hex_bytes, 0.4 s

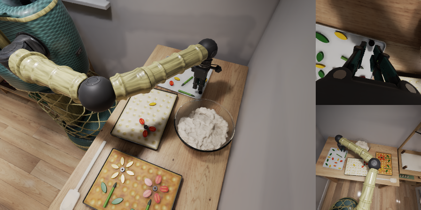R 187 743 623, 0 100 0, -46 0 -89, 22. Camera 802, -3 83 56, 100 4 0

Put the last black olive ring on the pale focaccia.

80181A85F800800801C24
